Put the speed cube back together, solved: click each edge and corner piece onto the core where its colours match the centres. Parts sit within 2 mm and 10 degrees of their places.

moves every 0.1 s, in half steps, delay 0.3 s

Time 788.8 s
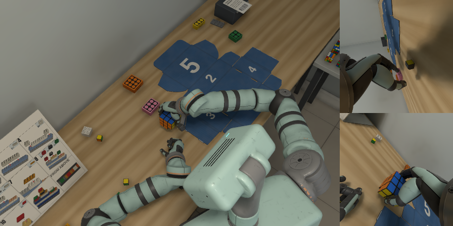C558 R494778415500600500421500561050t512509604i520571605m505572605e586743409 L488788393442566547445511417017t513482605i513440605m506464558e438768315

R466526440 L382488524481484461500
R476520455 L384488525475484463500
R489510478 L387492525471482464500
R497502490 L395494523468482467500
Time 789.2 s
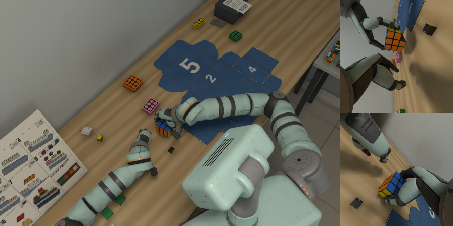C558 R490782408500600500421500561050t512509604i520571605m505572605e581746408 L462786398462585536462521410018t513482605i513440606m506463562e422757305

R501498494 L410496522470484473500
L442494514480490482500
R500496497t504541486 L470496504491494492500
L486496501497498497500
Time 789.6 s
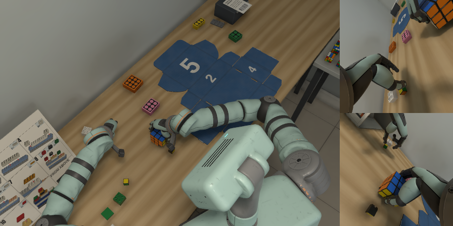C558 R486785401500600500421500561050t512509604i520571605m505572605e576749406 L437785403485598512479508403018t513482605i513440606m506464562e416743305

L494496499
hold
hold
hold
